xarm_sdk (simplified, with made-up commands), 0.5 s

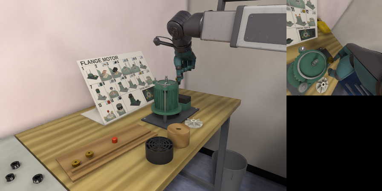R 632 -187 1006, -1 3 -100, 25 -97 -3, 14, tips 15 25 122, 14 71 123, 7 36 87, -8 32 78, -18 32 70. Base. Camera 296 501 1194, 58 -74 -33, -80 -60 -4
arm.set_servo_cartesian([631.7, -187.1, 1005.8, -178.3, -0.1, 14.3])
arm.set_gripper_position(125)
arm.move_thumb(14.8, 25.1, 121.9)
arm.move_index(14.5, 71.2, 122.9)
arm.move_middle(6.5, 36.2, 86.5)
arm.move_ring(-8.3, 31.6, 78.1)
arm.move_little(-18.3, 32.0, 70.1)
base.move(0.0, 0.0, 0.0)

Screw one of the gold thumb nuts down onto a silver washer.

arm.set_servo_cartesian([625.1, -173.7, 1006.2, -178.1, -0.1, 14.4])
arm.set_gripper_position(63)
arm.move_thumb(14.9, 25.1, 121.9)
arm.move_index(16.4, 57.8, 120.9)
arm.move_middle(6.5, 36.2, 86.6)
arm.move_ring(-8.3, 31.6, 78.0)
arm.move_little(-18.1, 32.2, 70.4)
base.move(0.0, 0.1, 0.0)
